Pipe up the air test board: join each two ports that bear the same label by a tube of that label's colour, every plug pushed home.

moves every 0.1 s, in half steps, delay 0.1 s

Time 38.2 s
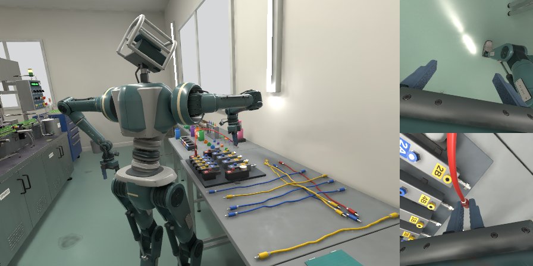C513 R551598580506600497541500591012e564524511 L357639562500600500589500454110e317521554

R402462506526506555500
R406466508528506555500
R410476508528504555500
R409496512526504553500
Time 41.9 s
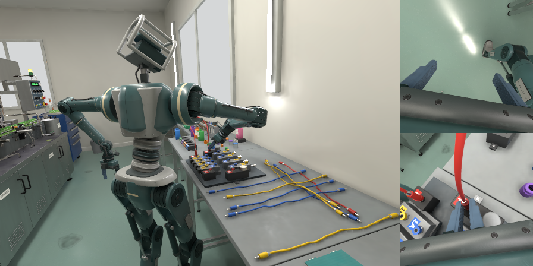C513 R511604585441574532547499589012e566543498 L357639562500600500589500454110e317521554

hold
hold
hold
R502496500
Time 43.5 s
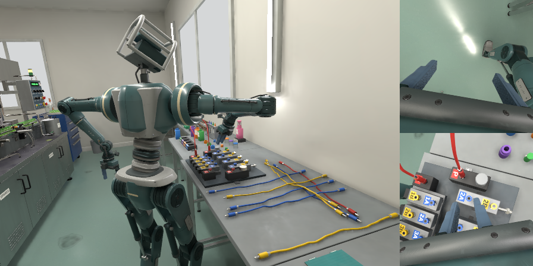C513 R526592571465588533568500573029e570529484 L357639562500600500589500454110e317521554

B472487464
B459482447
B452480438
B451479436
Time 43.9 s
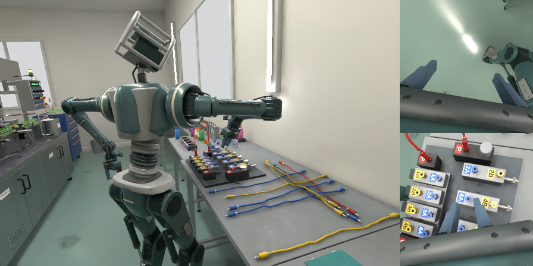C513 R533592547469588537576500565029e568529461 L364639557500600500583500444110e322521553

B456481443
B466485457
B481492475
hold
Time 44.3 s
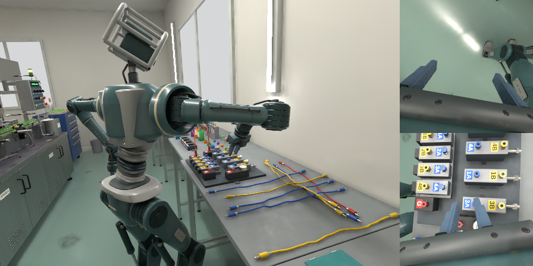C513 R538592513475587541585500553029e559529420 L372639549500600500574500432110e331521551

hold
R502502504
hold
hold
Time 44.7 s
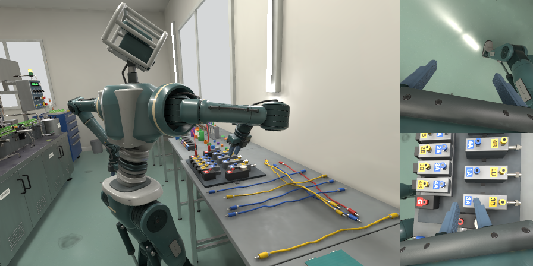C513 R538592514475588541585500552029e557529417 L372639550500600500573500432110e332521552

hold
hold
R503504480492512496500
R508508458482526491500
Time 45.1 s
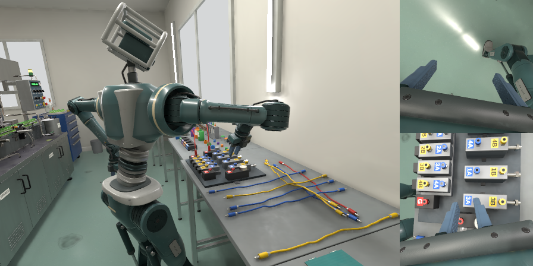C513 R538592513475588541585500552029e558529417 L372639549500600500573500432110e332521552

R508510440472540489500
R511512430466546489500
R511514424464548491500
R509514424464550493500
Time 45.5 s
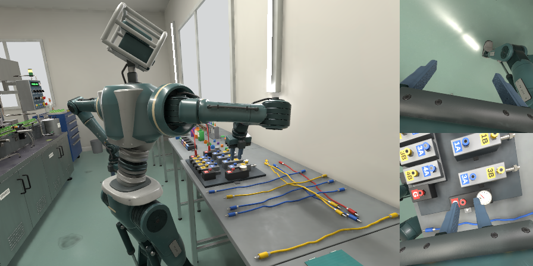C513 R540594500493596527597500526029e557527413 L372639549500600500573500432110e332521552

R507512424462550496500
R505510426462550500500
R503510426462550504500
R501512426462550506500
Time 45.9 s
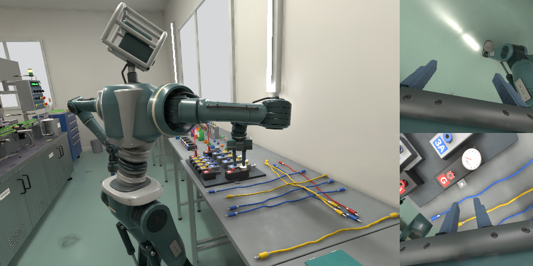C513 R542597485500600502599500490029e556526411 L372639549500600500573500432110e332521552

R501510426464550509500
R499510428465548513500e496496488
R497510428465548517500
R495508432467548519500
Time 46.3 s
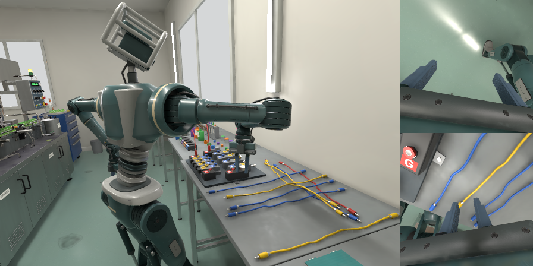C513 R542599469489597478590500455029e556526409 L372639549500600500573500432110e332521552

R493508434469550523500
R493508436471550525500
R493510438475548527500
R490512440477548529500
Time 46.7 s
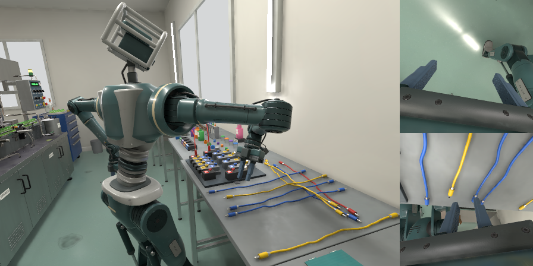C513 R540600456464587466568500427029e554527404 L372639549500600500573500432110e332521552

R490514442479548531500
R488518443483548529500
R488524455489538524500
R487526467491526518500
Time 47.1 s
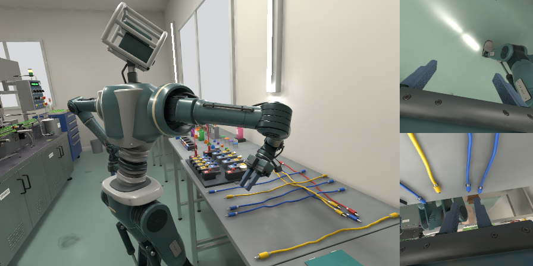C513 R538604443436572473539500408029e550528397 L372639549500600500573500432110e332521552

R491518484496514510500
hold
hold
hold
